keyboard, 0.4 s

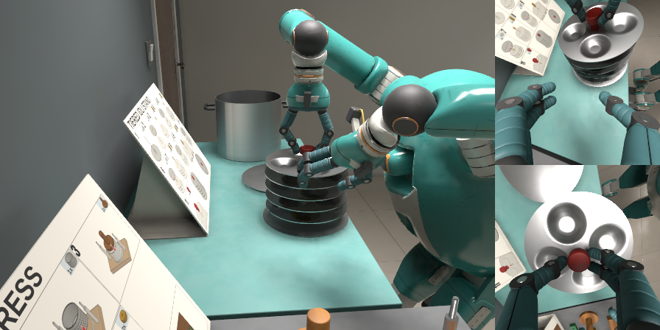R 126 304 882, 1 100 0, 99 -1 -17, 28, tips 0 -23 145, 12 23 147, -12 22 146. L 137 311 712, -37 71 60, 93 30 21, 64, tips 0 41 145, 12 -40 147, -12 -40 147. Base. Camera 1356, -1 36 93, 100 2 0

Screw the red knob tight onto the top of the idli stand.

R> d1 f7 w1 q6 z11 thumb 0 -4 0 index 0 5 0 middle 0 5 0
